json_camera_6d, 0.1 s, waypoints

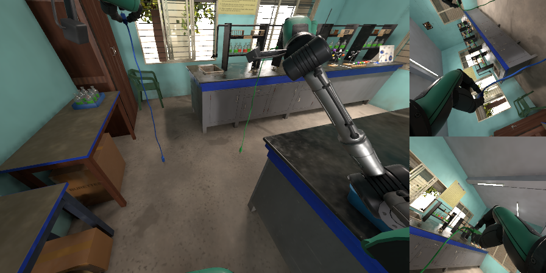R 249 -289 438, 27 -17 95, 10 -97 -21, 0, tips 15 36 124, 16 57 125, 7 45 63, -11 43 56, -22 42 51. L -207 -306 352, -44 -26 86, -88 29 -36, 1, tips 15 -35 124, 16 -58 125, 7 -45 64, -10 -42 57, -22 -42 52. Base. Head -8 38. Camera 559, 0 -77 -63
{"right": {"position": [0.249, -0.289, 0.438], "rotation": [-0.957, -0.148, 0.250, 0.097, -0.974, -0.205], "gripper": 0.000, "thumb": [0.015, 0.036, 0.124], "index": [0.016, 0.057, 0.125], "middle": [0.007, 0.045, 0.063], "ring": [-0.011, 0.043, 0.056], "little": [-0.022, 0.042, 0.051]}, "left": {"position": [-0.207, -0.306, 0.352], "rotation": [0.157, 0.920, 0.360, -0.885, 0.293, -0.362], "gripper": 0.001, "thumb": [0.015, -0.035, 0.124], "index": [0.016, -0.058, 0.125], "middle": [0.007, -0.045, 0.064], "ring": [-0.010, -0.042, 0.057], "little": [-0.022, -0.042, 0.052]}, "base": [0.000, 0.000, 0.000], "head": [-0.139, 0.662]}

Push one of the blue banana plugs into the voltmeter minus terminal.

{"right": {"position": [0.248, -0.289, 0.439], "rotation": [-0.957, -0.148, 0.250, 0.097, -0.974, -0.205], "gripper": 0.000, "thumb": [0.018, 0.051, 0.119], "index": [0.018, 0.043, 0.120], "middle": [0.007, 0.045, 0.063], "ring": [-0.010, 0.043, 0.056], "little": [-0.021, 0.041, 0.052]}, "left": {"position": [-0.206, -0.305, 0.354], "rotation": [0.157, 0.920, 0.359, -0.885, 0.293, -0.362], "gripper": 0.000, "thumb": [0.016, -0.042, 0.122], "index": [0.017, -0.051, 0.123], "middle": [0.007, -0.045, 0.063], "ring": [-0.010, -0.042, 0.057], "little": [-0.021, -0.041, 0.051]}, "base": [0.000, 0.000, 0.000], "head": [-0.126, 0.659]}
